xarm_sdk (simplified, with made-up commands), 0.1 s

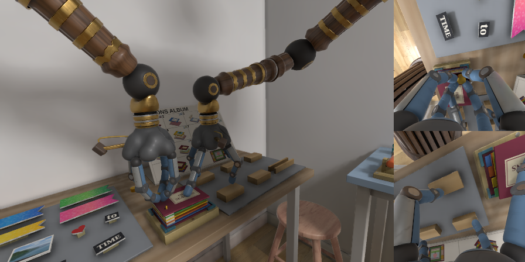R 409 256 857, 3 -3 -100, 77 64 0, 105, tips 0 -63 179, 152 0 151, 0 62 179, -146 0 158. L 325 452 882, -1 1 -100, 61 79 0, 21, tips 0 22 179, 12 -8 174, -2 -18 178, -24 0 179. Base. Camera -126 466 1125, 94 -29 -19, -31 -95 -8
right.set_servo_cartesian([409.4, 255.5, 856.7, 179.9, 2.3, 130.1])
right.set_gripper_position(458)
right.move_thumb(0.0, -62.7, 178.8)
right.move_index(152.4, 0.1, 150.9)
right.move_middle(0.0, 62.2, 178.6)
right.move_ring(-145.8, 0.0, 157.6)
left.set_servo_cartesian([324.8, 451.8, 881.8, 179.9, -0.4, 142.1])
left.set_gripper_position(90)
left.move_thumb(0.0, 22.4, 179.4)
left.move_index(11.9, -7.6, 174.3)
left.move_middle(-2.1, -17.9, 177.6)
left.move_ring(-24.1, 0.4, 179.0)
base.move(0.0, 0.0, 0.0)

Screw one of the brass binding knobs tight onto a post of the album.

right.set_servo_cartesian([409.2, 255.3, 855.3, 180.0, 2.9, 130.1])
right.set_gripper_position(460)
right.move_thumb(0.0, -62.9, 178.8)
right.move_index(154.7, 0.1, 146.6)
right.move_ring(-145.4, 0.0, 158.2)
left.set_servo_cartesian([326.7, 448.1, 881.2, 180.2, 0.2, 118.4])
left.set_gripper_position(11)
left.move_thumb(0.0, 10.3, 173.3)
left.move_index(5.9, 0.1, 171.0)
left.move_middle(0.0, -5.8, 170.5)
left.move_ring(-7.9, -0.2, 170.6)
base.move(0.0, 0.1, 0.0)
